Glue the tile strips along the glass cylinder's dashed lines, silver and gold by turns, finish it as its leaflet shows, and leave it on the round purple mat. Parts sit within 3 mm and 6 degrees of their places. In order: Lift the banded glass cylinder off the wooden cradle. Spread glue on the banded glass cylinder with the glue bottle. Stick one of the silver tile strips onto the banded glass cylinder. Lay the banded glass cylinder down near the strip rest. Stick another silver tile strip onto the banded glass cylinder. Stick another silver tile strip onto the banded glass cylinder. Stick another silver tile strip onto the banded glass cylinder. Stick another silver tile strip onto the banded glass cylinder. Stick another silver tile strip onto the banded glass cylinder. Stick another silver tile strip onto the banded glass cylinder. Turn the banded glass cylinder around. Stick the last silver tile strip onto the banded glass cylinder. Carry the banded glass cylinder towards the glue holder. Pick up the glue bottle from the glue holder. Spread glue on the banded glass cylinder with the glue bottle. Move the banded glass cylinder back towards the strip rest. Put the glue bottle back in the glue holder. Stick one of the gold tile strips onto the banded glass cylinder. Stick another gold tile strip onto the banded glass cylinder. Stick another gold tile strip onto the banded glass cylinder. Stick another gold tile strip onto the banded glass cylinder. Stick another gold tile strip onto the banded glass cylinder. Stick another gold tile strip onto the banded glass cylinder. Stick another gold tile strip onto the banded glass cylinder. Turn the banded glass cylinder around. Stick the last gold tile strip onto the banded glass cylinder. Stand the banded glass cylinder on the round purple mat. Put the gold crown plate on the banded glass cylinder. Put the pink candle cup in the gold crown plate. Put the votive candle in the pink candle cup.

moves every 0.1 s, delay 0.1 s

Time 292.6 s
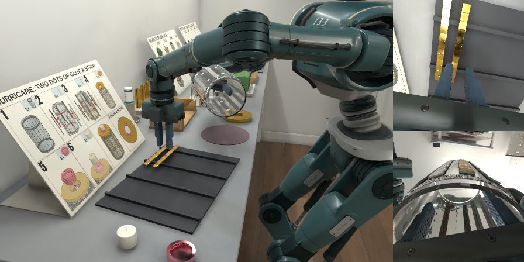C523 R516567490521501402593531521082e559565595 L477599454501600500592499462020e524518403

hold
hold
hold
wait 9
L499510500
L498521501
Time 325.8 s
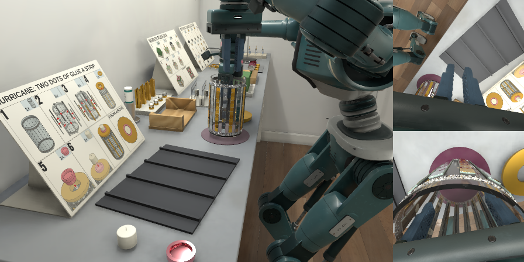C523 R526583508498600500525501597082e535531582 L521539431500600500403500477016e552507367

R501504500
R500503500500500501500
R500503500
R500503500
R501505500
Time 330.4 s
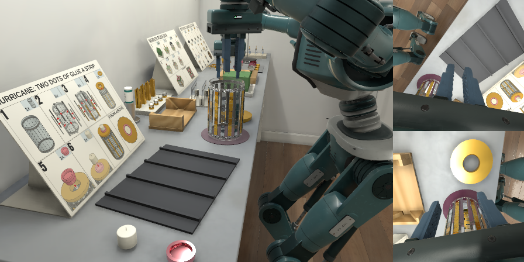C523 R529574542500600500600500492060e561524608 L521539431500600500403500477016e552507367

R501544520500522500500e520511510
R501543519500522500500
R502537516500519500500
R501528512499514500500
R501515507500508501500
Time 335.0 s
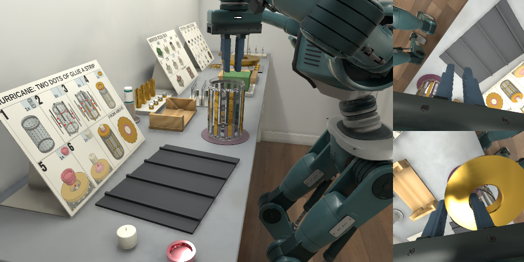C523 R528552521500600501587500451038e547512594 L521539431500600500403500477016e552507367

R497517464
R498518475
R498512488
hold
R500500500
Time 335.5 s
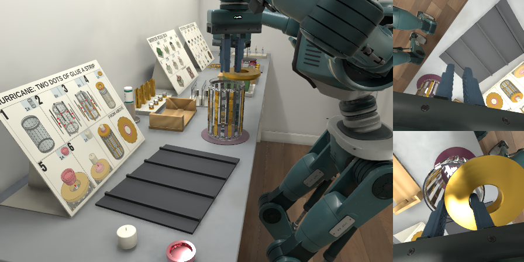C523 R527559507500600500587500451038e536513580 L521539431500600500403500477016e552507367

hold
R499500501
R493501504
R487503508
R481504512
R478506514
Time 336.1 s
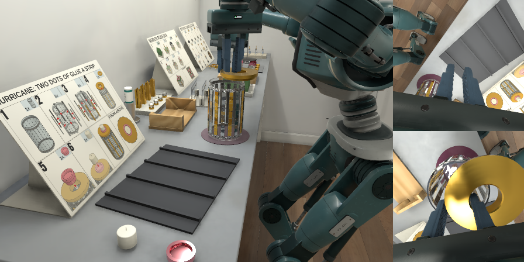C523 R524559508500600500587500451038e536514581 L521539431500600500403500477016e552507367

R482508511
R489510507
R495507503
hold
hold
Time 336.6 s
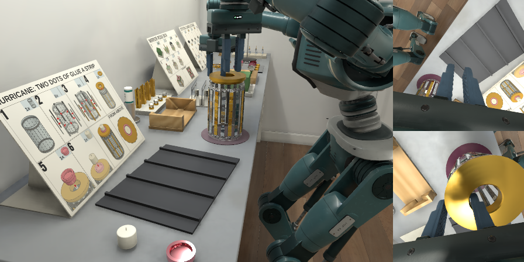C523 R516564513500600500587500451038e537517584 L521539431500600500403500477016e552507367

hold
R500500500
R500503500
R500505500499500500500
R500506500
R500505500
R500505500
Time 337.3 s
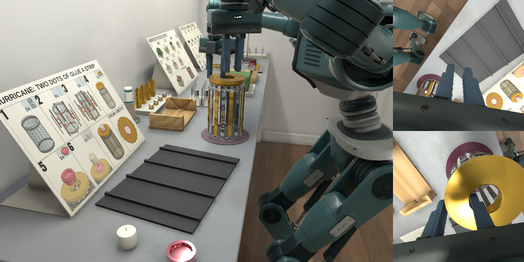C523 R516565513500600499587500451038e538518585 L521539431500600500403500477016e552507367

R500505500
R500500500
hold
hold
hold
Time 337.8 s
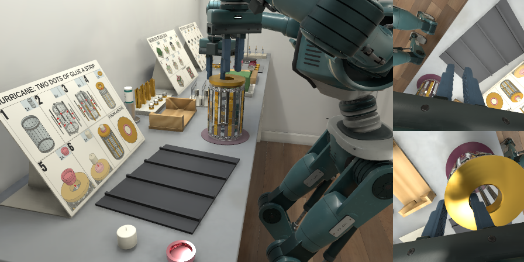C523 R516566513500600499587500451038e538518585 L521539431500600500403500477016e552507367

hold
hold
R500500500500500500518 L497507492500500500540
R500498500 L493514482500500500540
R501488499 L489521473500500500540
R500476502500500500511 L487525468500500500540
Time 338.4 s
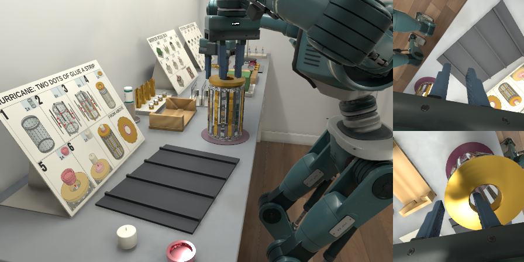C523 R516565513500600500587500451053e538518585 L519543426500600500403500477031e554509365

R497471514 L487528465500500500540
R494472529 L486528465
R492482542 L486528465
R491493550 L486528466
R490499553 L486528465
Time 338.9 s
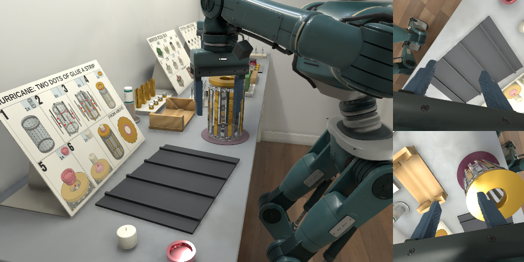C523 R514553527500600499587500451060e543514591 L512558407500600500403500477075e564519358

R489499553 L486528465
R489499553 L486528465
R489499553e526502519 L486527465
R490499553 L486527465e508504497
R490498551 L486528465e505503498
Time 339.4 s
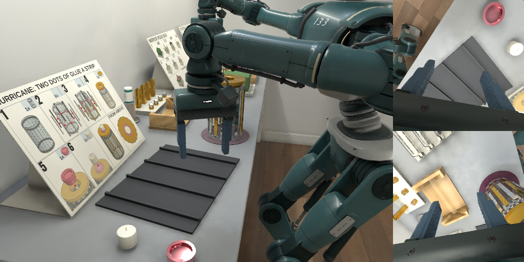C523 R507553555500600499587500451060e558518605 L505573388500600500403500477075e570524354

R492499542 L486528465e502504499
R494500531 L486528465
R497500517 L486528465
L487527467
R499500500 L489522472
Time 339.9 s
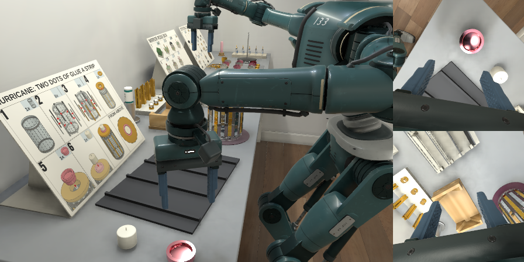C523 R504552572500600499587500451060e565519610 L498588369500600500403500476075e571527354

L491517478
L495509488
hold
L500500500
hold
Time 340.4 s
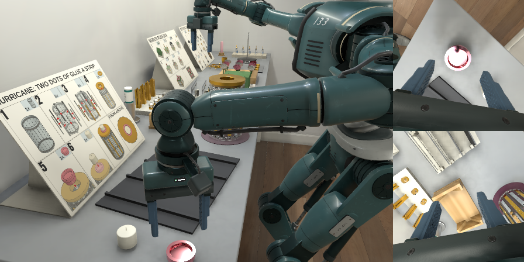C523 R504552572500600500587500451060e565519610 L495594361500600500403500477075e569528355

L500501500
L501507500501500500500
L501515500
L501523500
L500526500
L500523500
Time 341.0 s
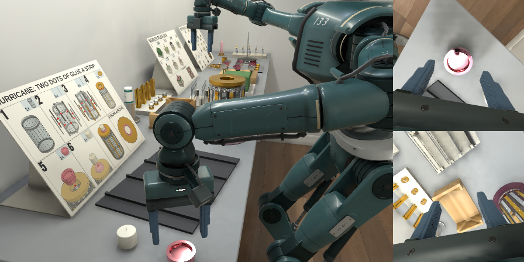C523 R504552572500600500587500451060e565519609 L495600361500600500403500477075e568530355

L500518500
L500510500
L500503500
hold
L500500500500500500472
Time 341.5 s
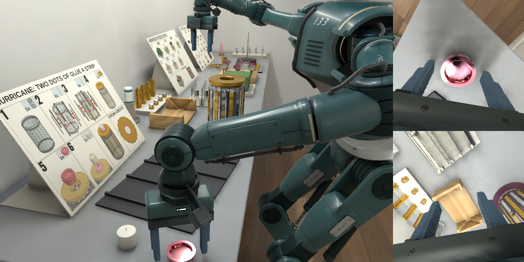C523 R504552572500600500587500451060e565519609 L495608361500600500403500477075e567532356

hold
hold
hold
hold
hold
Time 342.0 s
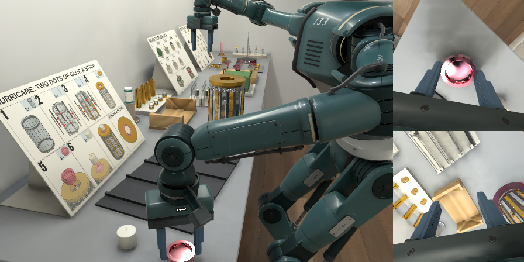C523 R504552572500600500587500451060e565519609 L495608361500600500403500477053e567532356

L500500500500500500493
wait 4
L501488501
L501475505
L504466519
L509465534
L512469546e502490498
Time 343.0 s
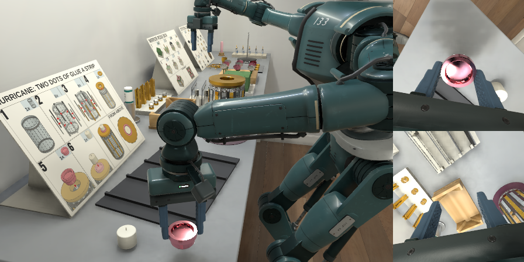C523 R504552572500600500587500451060e565519609 L497597367499600500403500476053e569530355

L513473552
L513475554
L513476555
L513476556
L513476556e479491511
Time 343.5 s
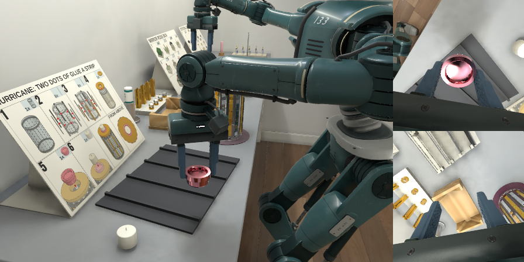C523 R504552572500600500587500451060e565518610 L503583395499600500403499476053e567526355

L514476555500500499500e475488514
L514475554
L514476555
L513476555
L513476555
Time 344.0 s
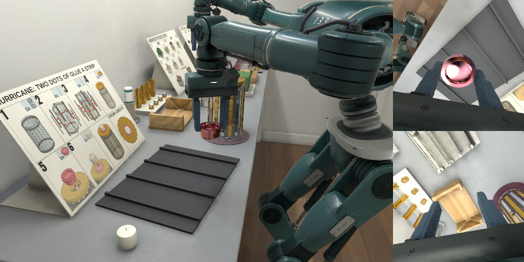C523 R504552572500600500587500451060e565518610 L510570425500600500403500476053e554521363

L513476554500500500500e469481532
L513477554e470479536
L513478554e472480539
L513482553
L513485551
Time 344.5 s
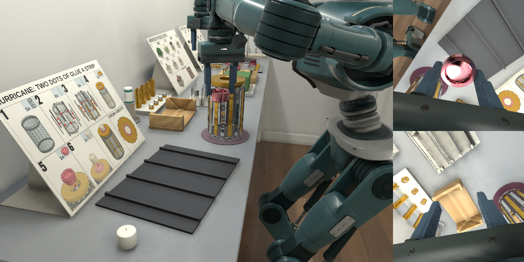C523 R504552572500600500587500451060e565519609 L516557455500600500403500476053e537511381

L512487550
L512490550
L512493549
L511496547
L510498545
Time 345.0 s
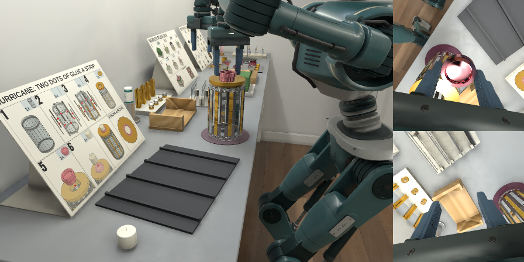C523 R504552572500600500587500451060e565519609 L522552482500600500403500477053e526505405

L510499543
L509499538e499493537
L507500530
L504500517
L502500505
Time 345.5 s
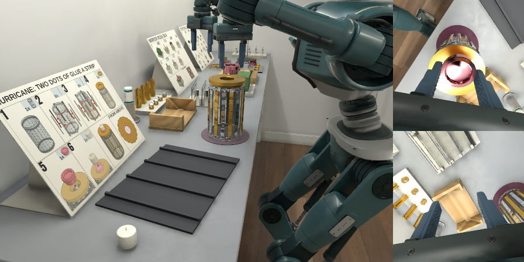C523 R504552572500600500587500451060e565519609 L527551502500600500403500477053e524501426

hold
hold
L496504507
L493508514499500501500
L493511514
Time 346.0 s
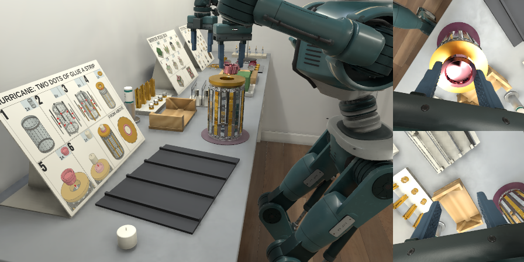C523 R504552572500600500587500451060e565519609 L526553504500600500403500476053e524502428

L495512510
L498509505
hold
hold
hold
L500501500
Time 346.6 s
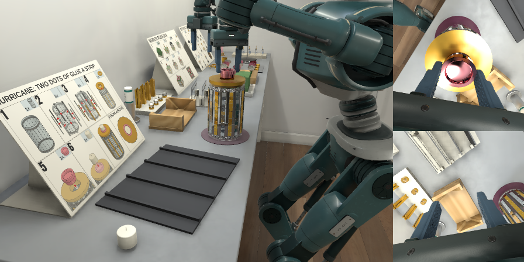C523 R504552572500600500587500451060e565519609 L524557508499600499403499477053e524504433

L500503500
L500505500501500499500
L500506500
L500506499
L500506500
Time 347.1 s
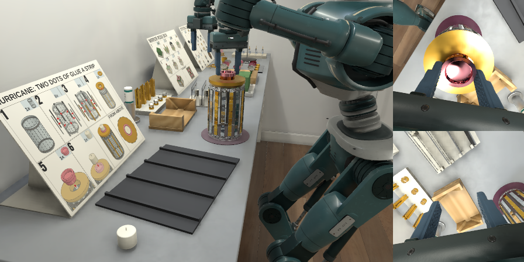C523 R504552572500600500587500451060e565519610 L524559508500600500403500477053e523505433

L500505500
L500505500
L500506500
L500506500
L500500500
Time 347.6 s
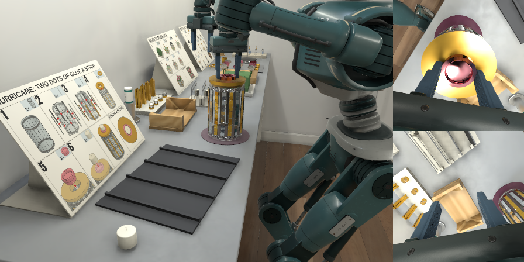C523 R504552572500600500587500451060e565519609 L524561507500600500403500477053e523507433

hold
hold
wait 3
L500500500500500500518
hold
hold
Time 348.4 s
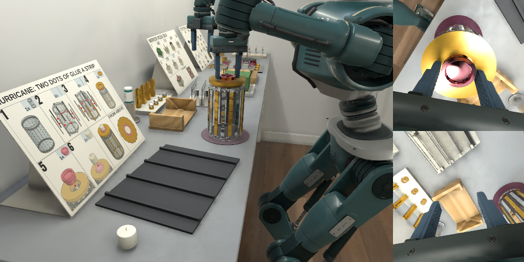C523 R504552572500600500587500451060e565519610 L524561507500600500403500477060e523507433

hold
L500499500
L500489500
L499478498500500500490
L493476486501502502500
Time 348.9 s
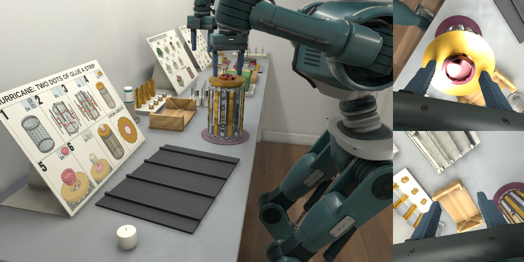C523 R504552572500600500587500451060e565519609 L524558507500600500403500477071e523506433

L486481471503503503500
L480495458505505504500
L476509451505506504500
L475516449505506504500
L476516448505505504500
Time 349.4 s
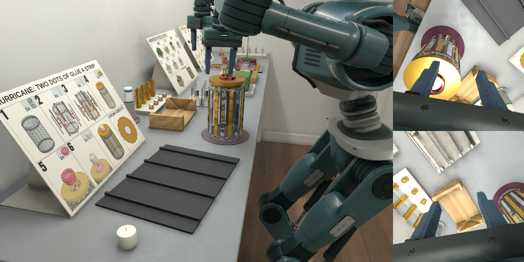C523 R504552572500600499587500451060e565519610 L515555488494600508401495484061e524505413

L476515448504504504500
L475515448503504504500
L475514448503504503500
L475513448502503502500e526513457
L475513447501501502500e526510464
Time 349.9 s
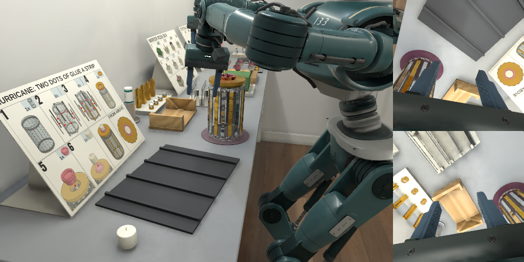C523 R504552572500600499587500451060e565519610 L502563459488598516401489491061e534516384

L475512447501501501500e524510471
L475511447
L475511447
L475511447
L474511447
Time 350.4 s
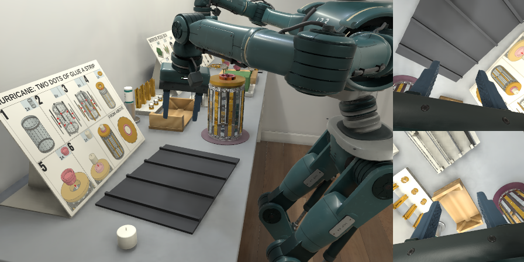C523 R504552572500600499587500451060e565519609 L489569430487598517401488492061e547521368

L475512447499499500500
L476514448
L478516449498498499500e502503498
L479518451497497498500e497502502
L481522453495495497500e493503505
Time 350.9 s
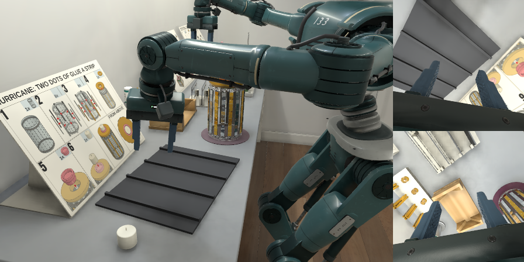C523 R504552572500600500587500451060e565519610 L477577401488598515401489490061e552525364

L482524455494494496500
L484525457494494495500
L486527460493494494500
L489525467493494495500
L492520475494494496500
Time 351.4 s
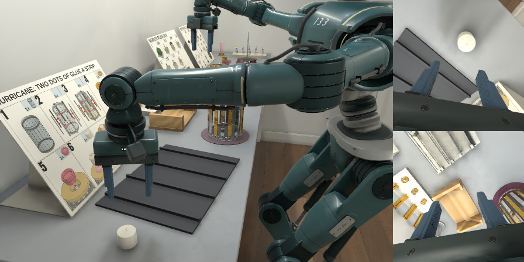C523 R504552572500600500587500451060e565519609 L469590378497600504402498481061e546528369

L495512485496496497500
hold
hold
hold
L501507500500500501500
